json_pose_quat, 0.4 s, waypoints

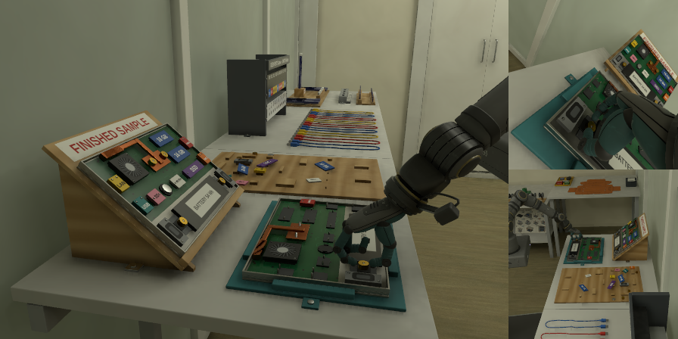R 494 293 784, 0 0 -100, 98 -17 0, 9, tips 15 24 90, 15 54 92, 6 38 59. Base. Camera 622 885 1124, 6 -95 -30, -100 -6 -1
{"arm": {"position": [0.494, 0.293, 0.784], "rotation": [0.000, -0.766, -0.643, 0.000], "gripper": 0.009, "thumb": [0.015, 0.024, 0.090], "index": [0.015, 0.054, 0.092], "middle": [0.006, 0.038, 0.059]}, "base": [0.000, 0.000, 0.000]}

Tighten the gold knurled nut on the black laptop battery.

{"arm": {"position": [0.494, 0.293, 0.785], "gripper": 0.003, "thumb": [0.006, 0.028, 0.090], "index": [0.023, 0.048, 0.091], "middle": [0.006, 0.038, 0.058]}}
